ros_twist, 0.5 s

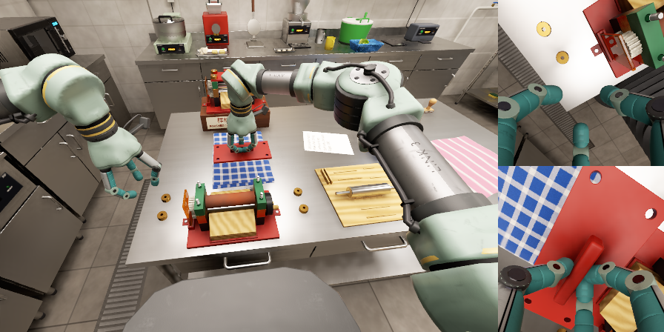R 629 -48 139, 12 -1 -99, -99 0 -12, 8, tips 0 -17 146, 6 8 142, -6 8 143. L 450 214 200, -1 -11 -99, 0 -99 11, 44, tips 0 30 147, 26 -15 147, -26 -15 146. Base. Head -7 45. Camera 109 -8 571, 70 -9 -71, -12 -99 0

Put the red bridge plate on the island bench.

right_twist: {linear: {x: 0.001, y: 0.001, z: -0.159}, angular: {x: 0.00, y: 0.00, z: 0.00}}
right_gripper: {position: 0.000}
right_thumb: {thumb_x: 0.000, thumb_y: 0.000, thumb_z: 0.000}
right_index: {index_x: 0.000, index_y: 0.000, index_z: 0.000}
right_middle: {middle_x: 0.000, middle_y: 0.000, middle_z: 0.000}
left_twist: {linear: {x: 0.000, y: 0.000, z: 0.000}, angular: {x: 0.00, y: 0.00, z: 0.00}}
left_gripper: {position: 0.044}
left_thumb: {thumb_x: 0.000, thumb_y: 0.000, thumb_z: 0.000}
left_index: {index_x: 0.000, index_y: 0.000, index_z: 0.000}
left_middle: {middle_x: 0.000, middle_y: 0.000, middle_z: 0.000}
cmd_vel: {linear: {x: 0.000, y: 0.000}, angular: {z: 0.000}}
head: {pan: 0.00, tilt: 0.00}
